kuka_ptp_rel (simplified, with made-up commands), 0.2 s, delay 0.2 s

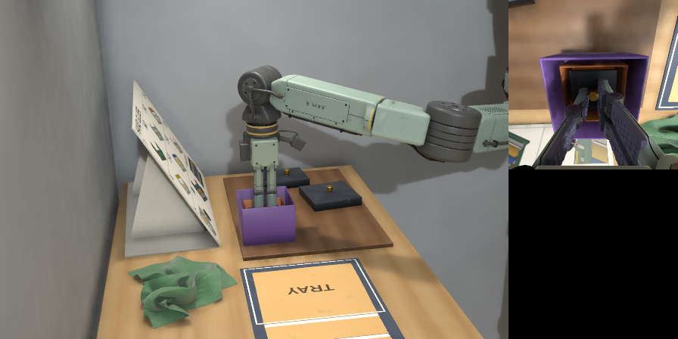R joints -49 99 83 80 83 99 143, 805 90 75, 0 0 -100, -9 100 0, 12. Torso joints 583. Base. Camera 835 1383 620, -1 -94 -34, -100 2 -4

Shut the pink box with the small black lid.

PTP_REL {A1 -0.03, A2 0.00, A3 0.00, A4 0.06, A5 0.02, A6 -0.04, A7 -0.02}
GRIP(6.2)
